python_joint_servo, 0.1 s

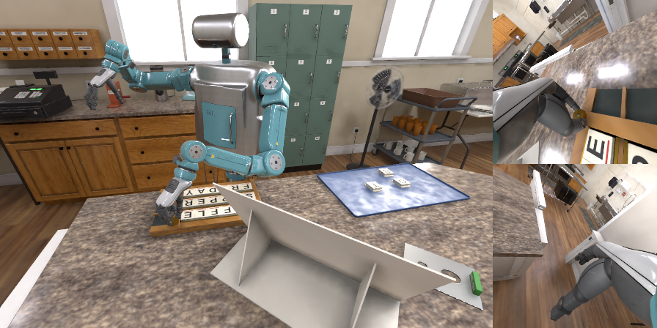R joints 68 73 -29 125 76 -97 42, 421 -343 314, 0 0 -100, 100 0 0, 96, tips 15 -12 123, 21 106 124, 4 106 125. L joints 38 19 -30 98 13 -86 33, 557 179 56, 0 0 -100, -100 -4 0, 10, tips 16 -28 124, 16 -62 125, 7 -44 67. Torso joints 368. Base. Camera 864 675 542, -72 -51 -48, -57 82 -1
right.servo_j([1.181, 1.266, -0.514, 2.183, 1.322, -1.690, 0.740])
right.gripper.move(0.096)
right.move_thumb(0.015, -0.012, 0.123)
right.move_index(0.021, 0.106, 0.124)
right.move_middle(0.004, 0.106, 0.125)
left.servo_j([0.667, 0.335, -0.531, 1.704, 0.232, -1.494, 0.579])
left.gripper.move(0.010)
left.move_thumb(0.016, -0.028, 0.124)
left.move_index(0.016, -0.062, 0.125)
left.move_middle(0.007, -0.044, 0.067)
torso.move(0.368)
base.move(0.000, 0.000, 0.000)

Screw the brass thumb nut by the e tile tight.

right.servo_j([1.182, 1.266, -0.514, 2.184, 1.322, -1.692, 0.740])
left.servo_j([0.697, 0.448, -0.522, 1.649, 0.611, -1.326, 0.138])
left.gripper.move(0.000)
left.move_thumb(0.015, -0.036, 0.122)
left.move_index(0.017, -0.051, 0.122)
left.move_middle(0.007, -0.044, 0.064)
